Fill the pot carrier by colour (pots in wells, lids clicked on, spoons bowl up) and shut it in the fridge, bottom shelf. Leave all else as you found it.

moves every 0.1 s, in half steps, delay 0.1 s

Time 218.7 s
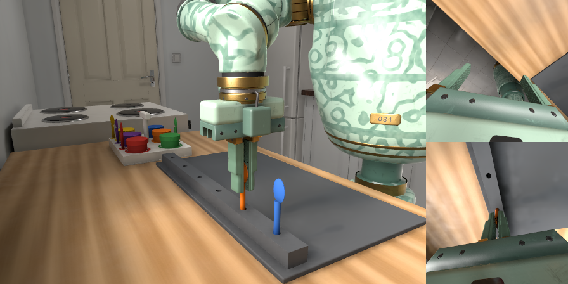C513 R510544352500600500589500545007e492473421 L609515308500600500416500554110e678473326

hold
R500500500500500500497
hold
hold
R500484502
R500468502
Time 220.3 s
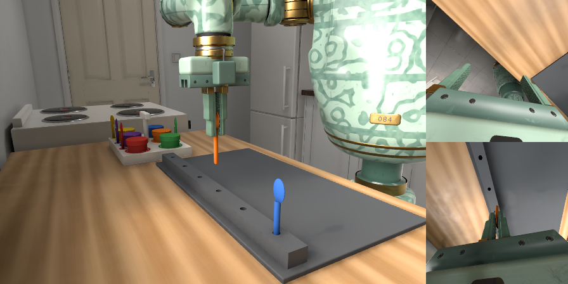C513 R499528384500600499590501544006e478463454 L609515308500600500416500554110e678473326

R465482604
R465482604
R465484604500502500500
R465484602
R465484602
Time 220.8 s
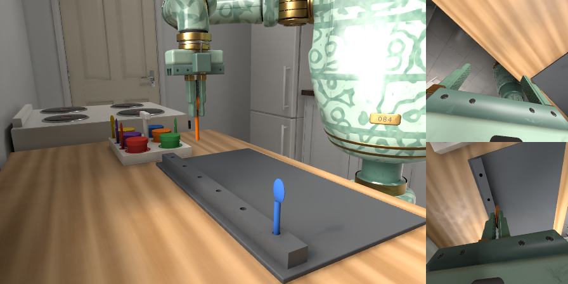C513 R490524408500600499590501543006e478461478 L609515308500600500416500554110e678473326

R463482601
R465484602502502500500
R465484604
R465484604e553502588
R465482604e560508583
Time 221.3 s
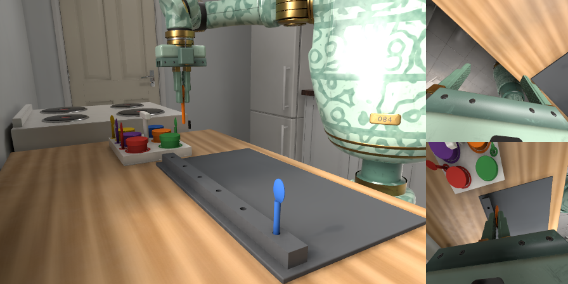C513 R479519438500600499590501543006e492460511 L609515308500600500416500554110e678473326

R465482602e561508571
R465484602e562506565
R465484602502502500500e560510554
R466484600
R466492600
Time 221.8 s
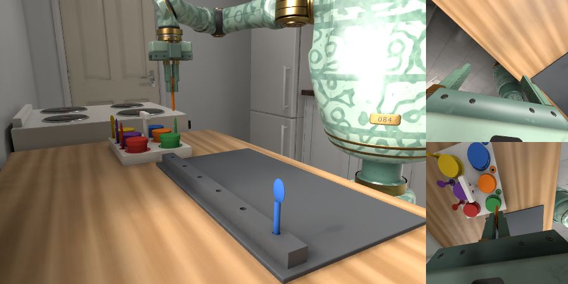C513 R470515465500600499591500542006e509462528 L609515308500600500416500554110e678473326

R466502596
R474532575e535520522
R484564548e522534512
R492584523e510534504
R497588508e504532499 Le500502500
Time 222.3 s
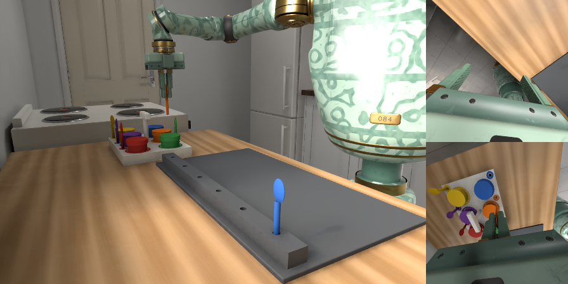C513 R464527482501600500591500542006e517468532 L609515308500600500416500554110e678473326

R500568502
R500544500
R500520500
hold
hold
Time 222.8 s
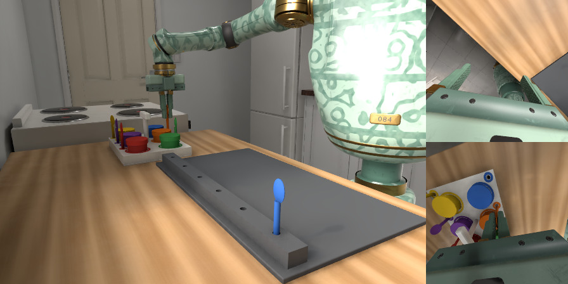C513 R463537482500600500591500542006e516471532 L609515308500600500416500554110e678473326

hold
R500504500
R498510502
R498510502
R500508500
R500508500
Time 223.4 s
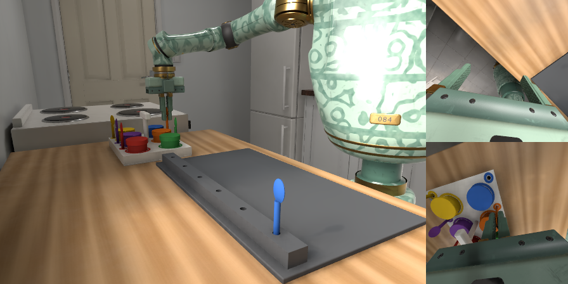C513 R463539483500600500591500542006e516472531 L609515308500600500416500554110e678473326

R500506500
R500504500
hold
hold
hold
R502508500
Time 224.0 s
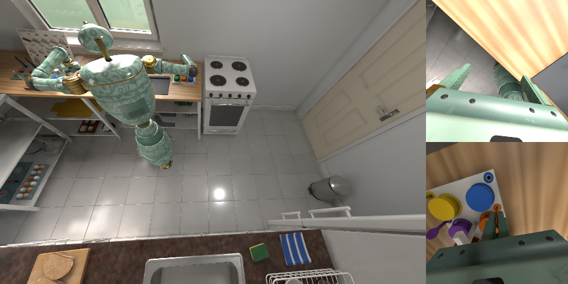C560 R449751585500600500501500400006e472683517 L230726523500600500584500554110e218684452

R499516498e498514499
R500520500e498516499
R500520500500502500510e499506502
hold
hold
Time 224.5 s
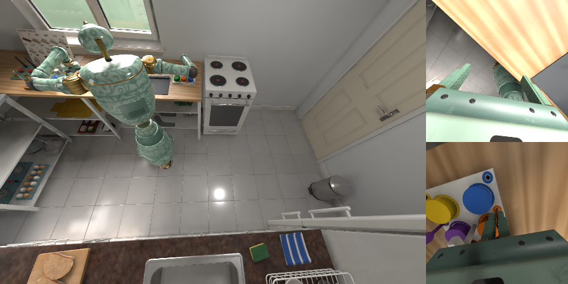C560 R449755585500600500501500400016e472685517 L230726523500600500584500554110e218684452

R499500498
R500498500
R500486500
R498468501
R487442499e503484497
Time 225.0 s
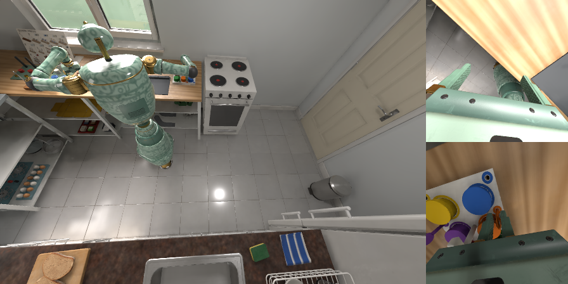C560 R449753585500600500500500400016e472683517 L230726523500600500584500554110e218684452

R471424501500500500509e503478505
R443434503e501478520
R415456506500498500500
R399478508
R392494508
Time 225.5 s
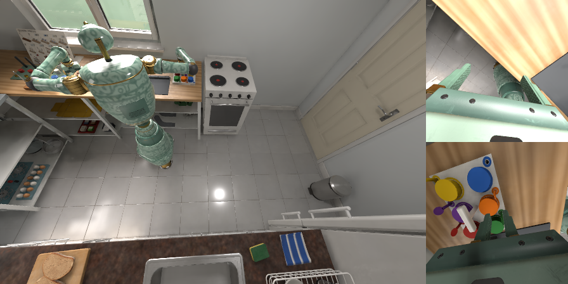C560 R434739586500600501501501400025e472677524 L230726522500600500584500554110e218684452

R392502506
R390504506e468490583
R392502508
R392500508499498502500
R390502506
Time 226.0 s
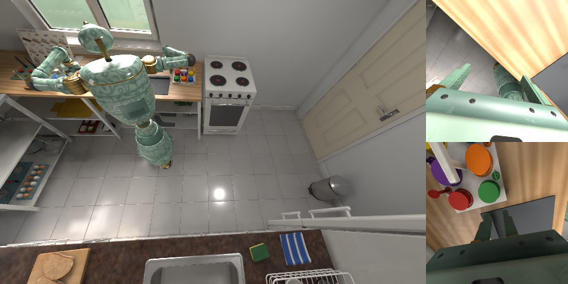C560 R408739587501600501501501400025e465674542 L230726523500600500584500554110e218684452

R392502506
R390502506
R390500508e417482584
R390500508
R392500508
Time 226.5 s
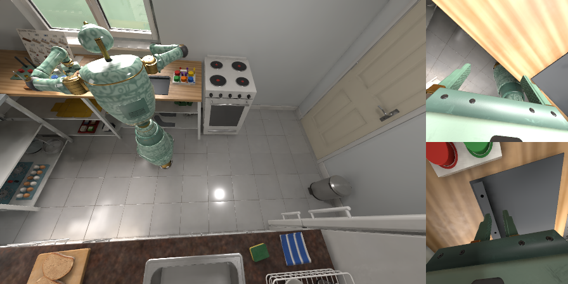C560 R376740589500600500502500400025e442669571 L230726523500600500584500554110e218684452

R392502506501498502500
R394500507
R392500508
R392500508
R392500508
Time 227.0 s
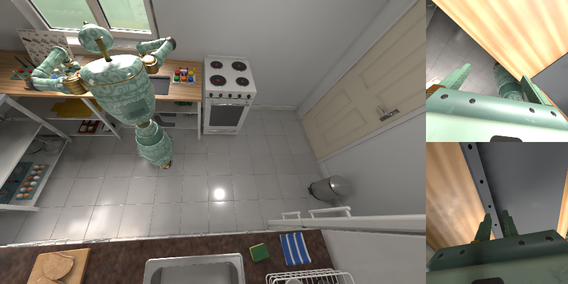C560 R349741590500600500503500400025e420667582 L230726523500600500584500554110e218684452

R392500508
R392502508501498502500
R394502507
R393500510
R393500510
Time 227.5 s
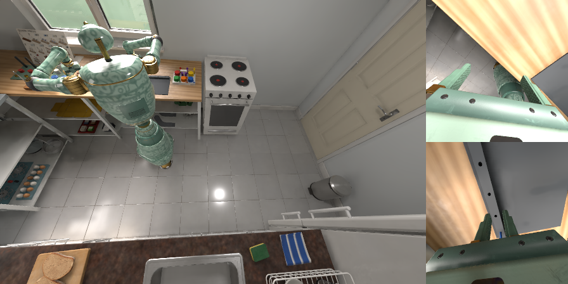C560 R320741592500600500504500400025e391668586 L230726523500600500584500554110e218684452

R399500508
R407500508
R432502508
R458500507
R481498505501498502500
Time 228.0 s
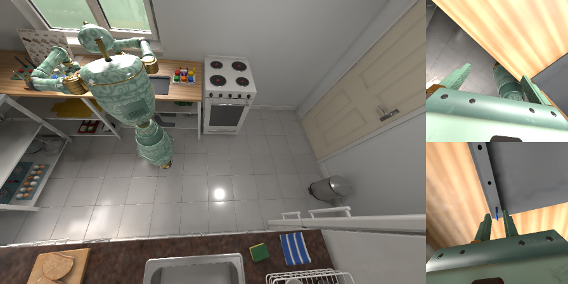C560 R295742593500600500504500400025e365672580 L230726523500600500584500554110e218684452

hold
hold
R502500501502500499500
hold
hold
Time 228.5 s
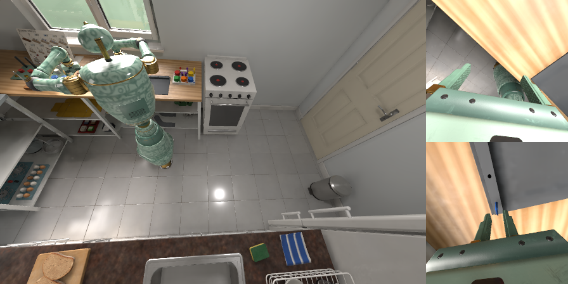C560 R292742593500600500504500400025e362673578 L230726523500600500584500554110e218684452

R501508502
R501520502
R501534502
R501544502
R500540500e492518494
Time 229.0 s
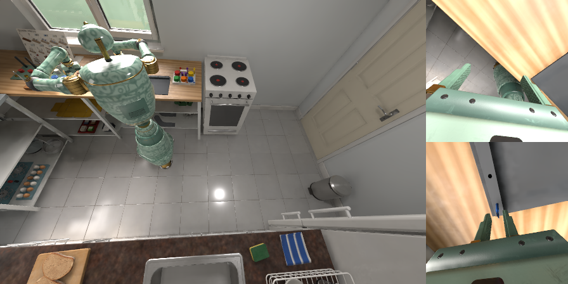C560 R292747594500600500504500400025e361677578 L230726523500600500584500554110e218684452

R499530498500500500500
R499520498
R502514499
R502506501
hold
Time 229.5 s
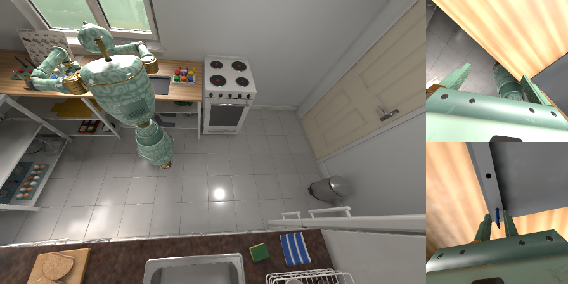C560 R292754594500600500505500400025e360679577 L230726523500600500584500554110e218684452

hold
R499498498500500500482
hold
R500500500
hold
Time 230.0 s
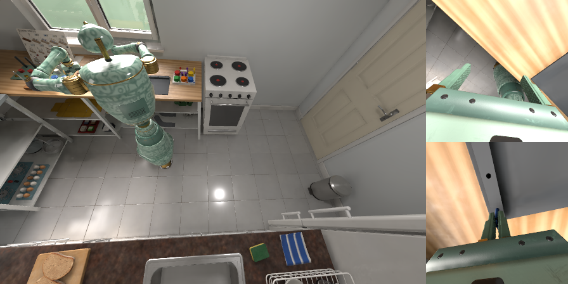C560 R292754594500600500504500400007e360679577 L230726523500600500584500554110e218684452

R502500499500500500497
hold
hold
R500484500
R500468500
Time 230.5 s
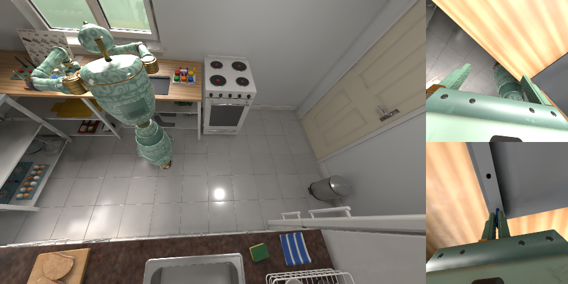C560 R292753594500600500504500400006e360679577 L230726523500600500584500554110e218684452

R502454499
R508448498
R530460496500502500500
R557478495500504500500
R586486496500506500500
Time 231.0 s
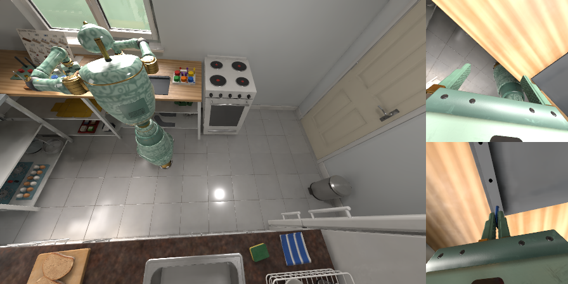C560 R296744594500600501503501400006e364673579 L230726522500600500584500554110e218684452

R602486494500508500500e600472527
R610486492499508498500e606472519
R610486492498508499500e604478512
R610488492498508499500
R612488493498508499500
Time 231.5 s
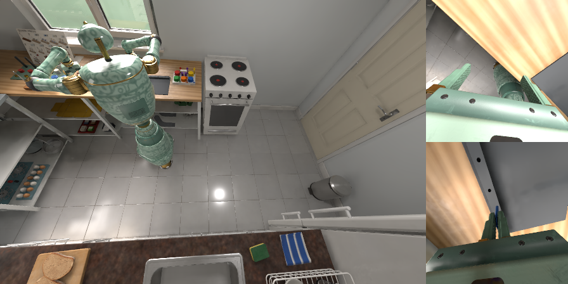C560 R326740592500600501496501400006e397666586 L230726523500600500584500554110e218684452

R612488493499508498500
R610486494500508500500
R610486492499508498500
R610486492499508498500
R610488494498508499500
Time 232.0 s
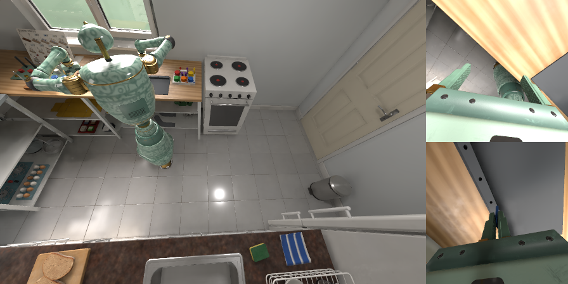C560 R356736591500600501488501401006e426665579 L230726523500600500584500554110e218684452

R612488493498508499500
R612488493499510498500
R610488492499508498500
R610488492499508498500
R610486494499508498500
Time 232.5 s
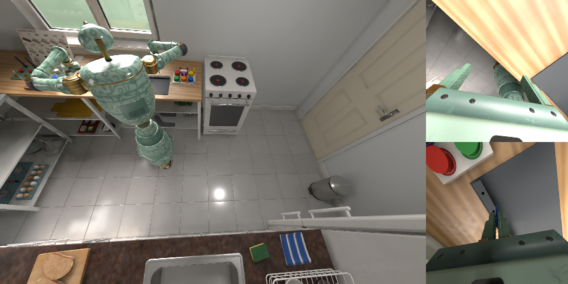C560 R385733589500600501480500402006e452669561 L230726523500600500584500554110e218684452

R610486494499508498500
R612488493499508498500
R612488493499508498500e549532411
R612488493499508498500e541534413
R612488493500508500500e530532418
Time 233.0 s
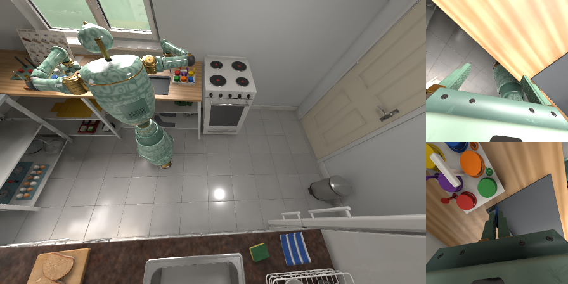C560 R411729588500600501474501404006e465675542 L230726523500600500584500554110e218684452

R612486493499508498500
R612486493499510498500
R612488493499510498500e513516439
R612488493499508498500e508516450
R612488493499508498500e505512457
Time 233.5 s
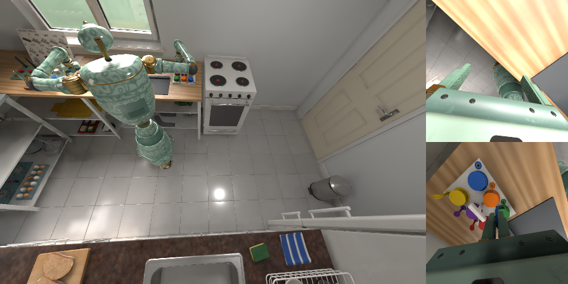C560 R443725587500600500465500406006e472682520 L230726523500600500584500554110e218684452

R610492494499510498500e503514464
R606502493499510498500
R583534495499506498500
R557564497e491544488
R531586498e487556489
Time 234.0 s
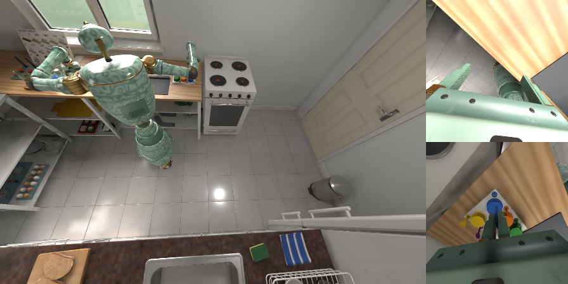C560 R467731586500600500460500408006e471689514 L230726522500600500584500554110e218684452

R512592499e485552491
R502572499e486542495
R499546498
R499522498
hold
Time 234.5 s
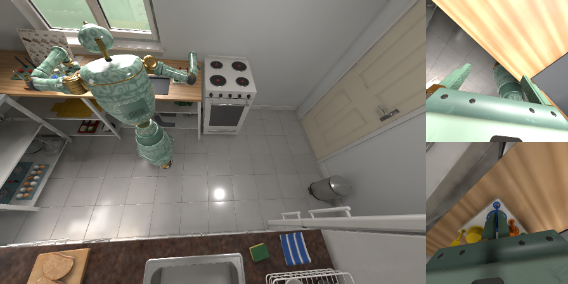C560 R468747586501600500460500408006e468698513 L230726523500600500584500554110e218684452

hold
hold
R502504499
R504510501
R502512501
R500510500
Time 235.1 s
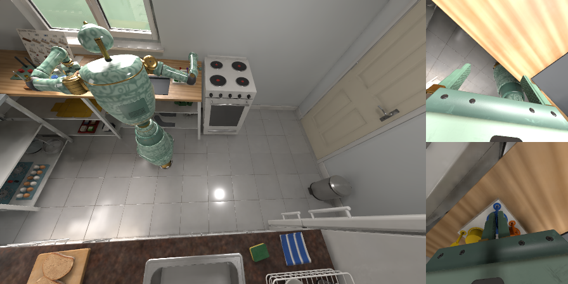C560 R469749586501600500460500408006e468699513 L230726523500600500584500554110e218684452

R499508498
R499506498
R500504500
hold
hold
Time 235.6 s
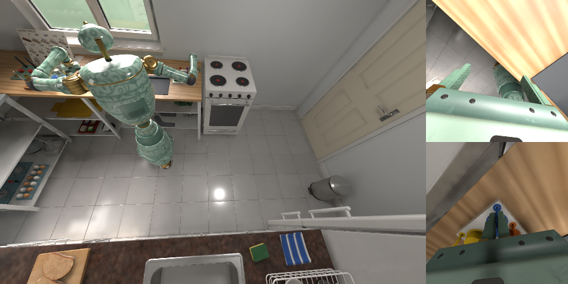C560 R469751586501600500460500408006e468699513 L230726523500600500584500554110e218684452

hold
R500508500
R500516500
R500520500e494516500
R499520498500500500510
R499512498
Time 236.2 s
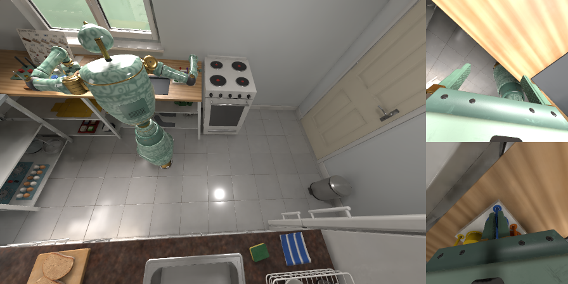C560 R468754586501600500460500408006e467701513 L230726523500600500584500554110e218684452

hold
hold
R500498500
R500488500
R502474499
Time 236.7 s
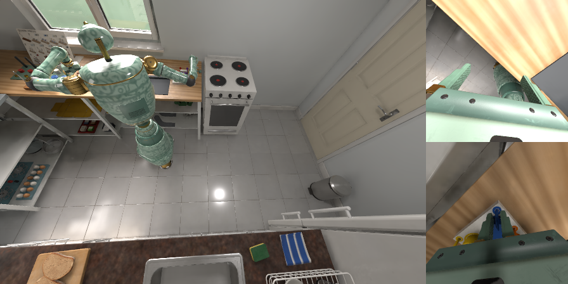C560 R468755586501600500460500408016e467702512 L230726523500600500584500554110e218684452

R502452499e509478502
R500432500e512468505
R500424500e514460507
R500426500e514458505
R500442500e510468506
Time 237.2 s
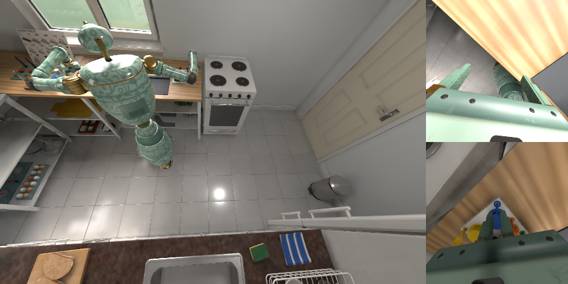C560 R469740586501600500460501408016e470693513 L230726523500600500584500554110e218684452

R500466500
R500486500
hold
hold
hold
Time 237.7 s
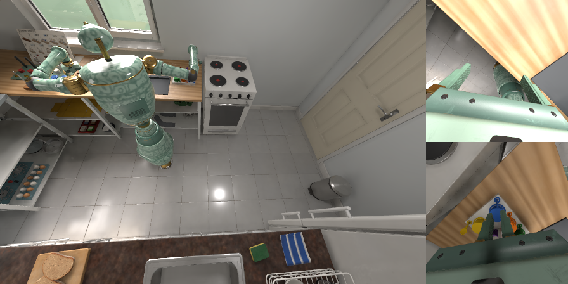C560 R468733586501600500460500408016e471690514 L230726523500600500584500554110e218684452

R500498500 B503506499
B508516497
B514527494
B520536492
B525545490
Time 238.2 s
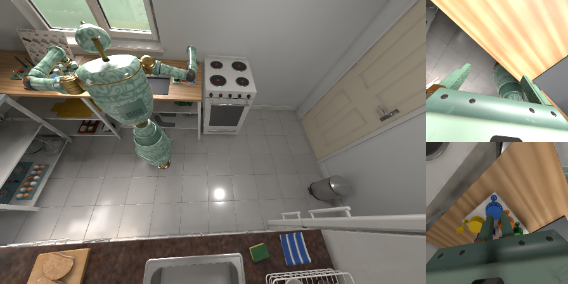C560 R463733584500600500459500409016e465690512 L225725523499600500584501554110e211684452

B528551488
B530555487
B530556488
B530556488
B528552489
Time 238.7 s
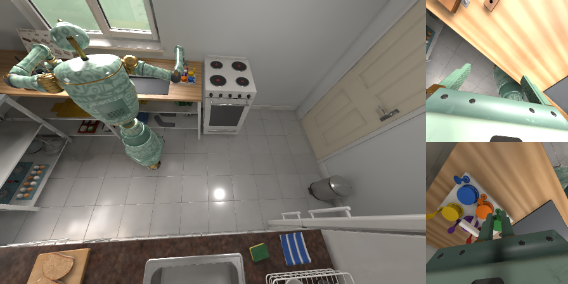C560 R437733577501600500455500411016e435690505 L195726526500600500587500550110e180684456

B526547490
B522539491
B516530493
B510520496
B505509498
